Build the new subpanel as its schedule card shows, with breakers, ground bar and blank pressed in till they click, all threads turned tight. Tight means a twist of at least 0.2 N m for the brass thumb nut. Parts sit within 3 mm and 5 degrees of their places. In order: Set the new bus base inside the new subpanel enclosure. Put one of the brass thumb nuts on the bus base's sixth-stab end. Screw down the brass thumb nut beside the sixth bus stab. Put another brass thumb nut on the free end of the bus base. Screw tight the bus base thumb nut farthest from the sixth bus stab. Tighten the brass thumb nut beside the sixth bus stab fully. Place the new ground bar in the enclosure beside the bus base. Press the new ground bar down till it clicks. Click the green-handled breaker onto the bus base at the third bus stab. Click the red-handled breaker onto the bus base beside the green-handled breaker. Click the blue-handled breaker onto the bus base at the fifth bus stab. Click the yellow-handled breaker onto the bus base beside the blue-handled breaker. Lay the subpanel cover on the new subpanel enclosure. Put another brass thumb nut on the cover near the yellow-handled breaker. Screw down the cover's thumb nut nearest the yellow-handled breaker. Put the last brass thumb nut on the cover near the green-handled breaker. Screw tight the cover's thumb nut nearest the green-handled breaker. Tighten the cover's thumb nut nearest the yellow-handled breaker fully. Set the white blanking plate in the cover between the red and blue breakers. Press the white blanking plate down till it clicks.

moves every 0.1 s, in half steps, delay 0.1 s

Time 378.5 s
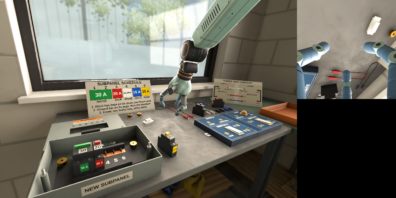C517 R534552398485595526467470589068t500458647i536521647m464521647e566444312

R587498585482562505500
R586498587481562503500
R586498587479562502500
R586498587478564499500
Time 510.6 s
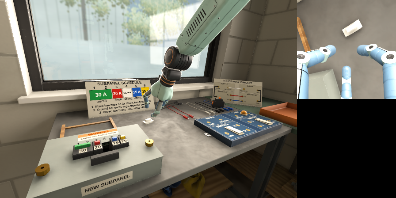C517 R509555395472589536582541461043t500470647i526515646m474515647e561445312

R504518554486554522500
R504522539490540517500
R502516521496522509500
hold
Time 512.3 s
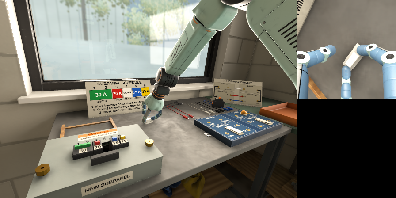C517 R503574412472588537554547430042t500470647i526514646m475514646e551459332

Rt500506500i496499501m504499501
Rt500512500i490495501m510495501
Rt500512500m510495500
Rt500504499i498501499m502500499
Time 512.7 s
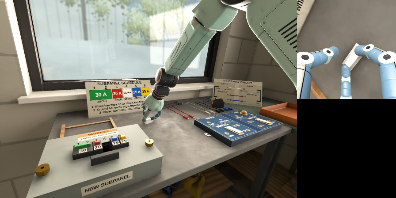C517 R503574412472588538554547430031t500478647i522511647m478510647e551459332

Ri494500497m506500497
Rt500502497i489497494m511497494
Rt500507496i484494493m516494493
hold
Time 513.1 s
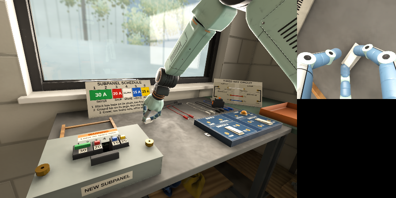C517 R503574412472588538554547430027t500482645i522509646m479509646e551459332

hold
Rm515497494
hold
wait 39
R500496500
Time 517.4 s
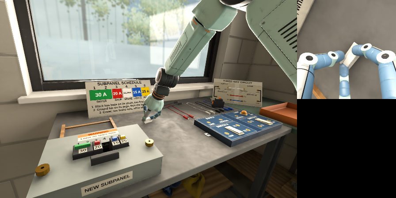C517 R503574412472588538554547430022t500488642i522507645m479506645e551459332

R500482500
R500466500
R499450502
R500446500
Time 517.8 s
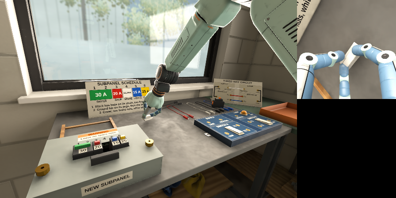C517 R503569412472588538554547430022t500488642i522507645m479506645e552458330

R500464500
R502488501
hold
hold
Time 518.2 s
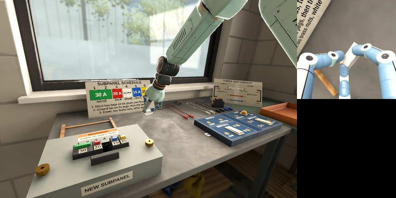C517 R503563412472588538554547430022t500488642i522507645m479506645e554455327

hold
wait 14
R490478478499490497500
R479458453496476494500
R467460422496458489500
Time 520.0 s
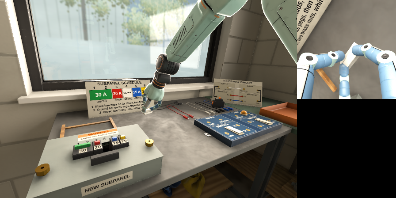C517 R502560409471589535558546433022t500488642i522507645m479506645e554454325

R456476397494444489500
R450484386492438488500
R449488383493436490500
R451488384494436495500
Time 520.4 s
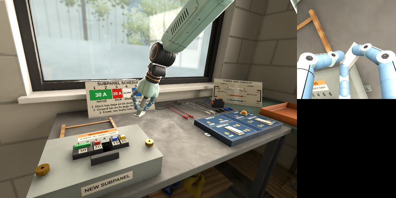C517 R492554387468593520584537461022t500488642i522507645m479506645e556449316

R450488381492434499500
R449488383493434501500
R449488383494436504500
R449488383496436509500
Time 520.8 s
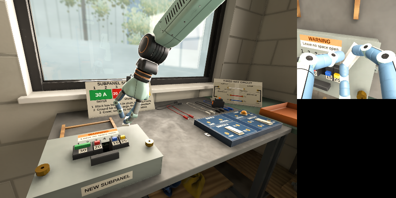C517 R481552360465594500594535504022t500488642i522507645m479506645e556446310

R454492387495438511500
R464510414496452509500
R477526448497472507500
R488524477498486505500
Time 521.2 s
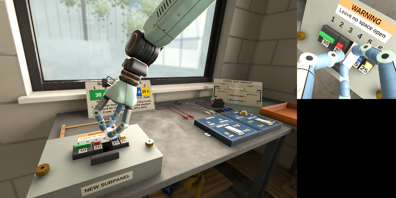C517 R473552339463591484583541538022t500488642i522507645m479506645e555445307

R497510492
hold
hold
hold
hold
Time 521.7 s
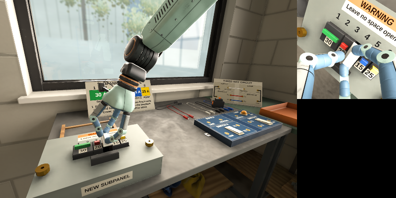C517 R472554337462591482581542541022t500488642i522507645m479506645e553446308

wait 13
R500512500
R500524500
R500528500
R500526500
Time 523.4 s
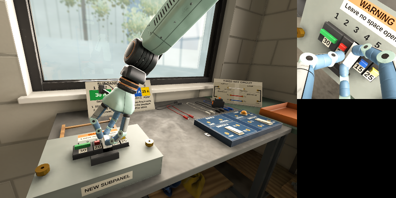C517 R472557337462591482581542541022t500488642i522507645m479506645e552447309

R500516500
Rt500498501
hold
hold
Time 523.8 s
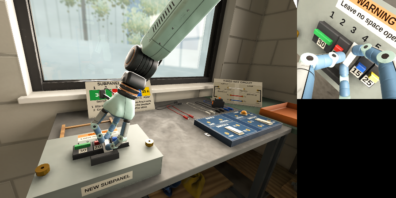C517 R472560337462591482581542541021t500489641i522507645m479506645e551448310

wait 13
R499502497497500501500
R503504499490500517500
R504504500482500536500
R506504501478500545500
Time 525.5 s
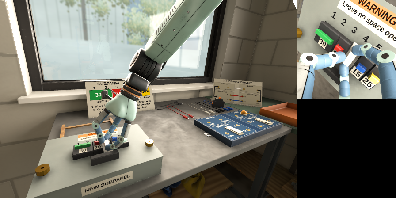C517 R472560337454586477577551538021t500489641i522506645m479506645e551448310

R505502502479500543500i486496494m513496494
R503500503488500527500t500495502i491499497m508499497
Rt500487504i500504500m499504500
Rt500483504i506507501m493508501
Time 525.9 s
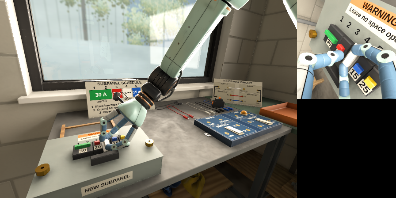C517 R473560338435569468562572531024t500484643i522506645m479506645e552450316

R498502499499500502500t500486502i507508501m492509501
Ri506508501m493509501
Ri506509502m493509502
Ri505509501m494510502
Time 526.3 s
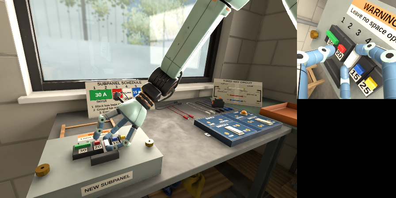C517 R473560338435568468561573531042t500468646i526511645m475511645e552450316

R501504498i505510502m494511503
Ri504511502m493511503
Ri504511502m492511502
Ri504511502m492512502
Ri505512503m491512503
R503504499m491512503
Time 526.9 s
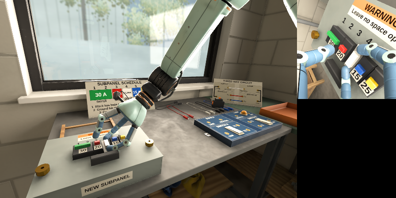C517 R472560337434568468561573531044t500468646i527513645m475513645e552450316

R503486499i505512503m491513503
R502466501i505512502m490512503
R502454501
R501450498i499496499m499498500
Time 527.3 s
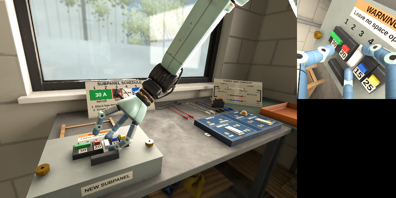C517 R473556338435568468561573531057t500468646i531524648m469524648e554448314

R501468498i497492499m505492499
Ri496492498m506492498
Ri497495499m505494498
Rm503497499
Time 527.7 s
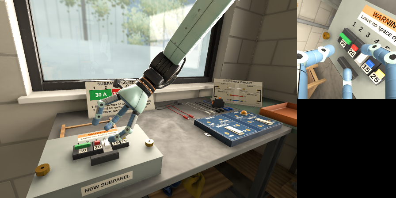C517 R473549337435569468561573531052t500468646i529518647m469519648e557446311

Rt500501501
Rt500507502i497499502m503498502
Rt500529501i494498506m506496506
Rt500548493i489497508m510493508
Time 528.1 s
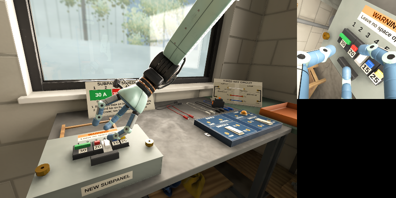C517 R473549337435569468561573531044t500473648i527516648m473516648e557446311

Rt500554483i487496506m507495507
Rt500537483m509494502
Ri493498500
Rt500503498m504498499
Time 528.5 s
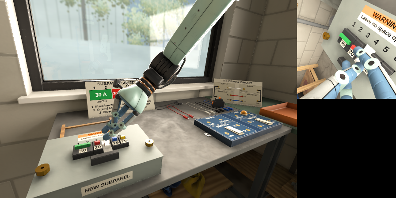C517 R473549337435569468561573531031t500529634i515513656m481510656e557446311

Rt500495504i497498497m503498497
Rt500485509i496495485m505498486
Rt500481510i500496467m503499468
Rt500478510i504498460m496503460
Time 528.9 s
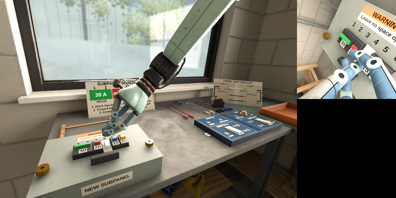C517 R473549337435569468561573531013t500522639i507508646m490505646e557446311

Rt500484507i507503471m492505469
Rt500486507i503504481
Rt500492503i503503496m497503497
Rt500494501i502502497m499501498
